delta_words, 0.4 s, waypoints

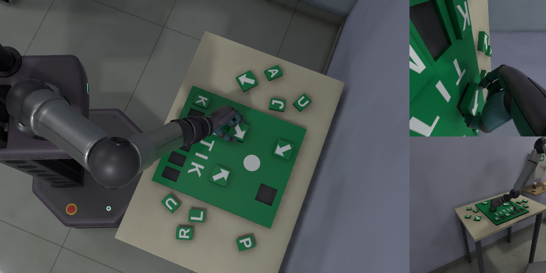R 97 1358 349, 67 69 -28, 37 1 93, 32, tips 15 13 124, 15 75 125, 6 45 63, -10 43 56, -22 42 51. Base. Camera 1395, 0 97 23, 100 0 0

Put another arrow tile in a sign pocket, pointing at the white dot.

R down 5 close 15t501515498i502486498m500500500r500500500l500500500 B500500500
